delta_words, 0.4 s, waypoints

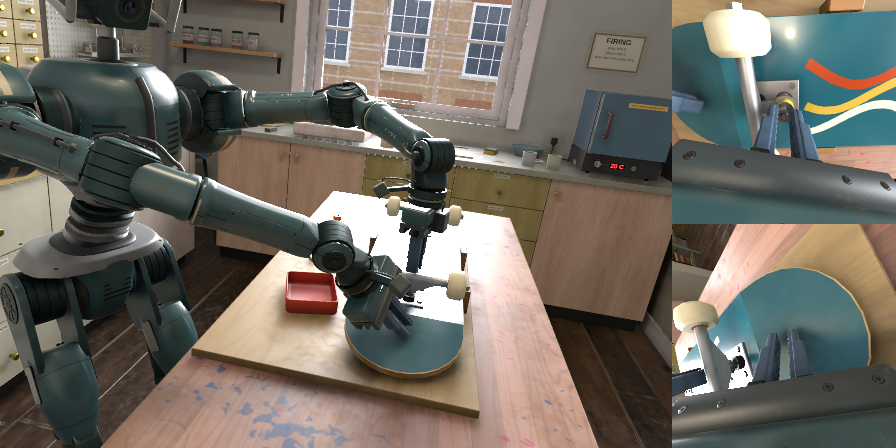R 154 419 736, 64 72 27, -32 57 -76, 12. L 186 366 874, -1 100 0, 46 0 89, 16. Base. Camera 492, 3 32 95, 100 -10 0

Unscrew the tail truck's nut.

R down 1 tipaway 0 L right 0 tipaway 1 ccw 50 tipright 1 close 16 B500500500
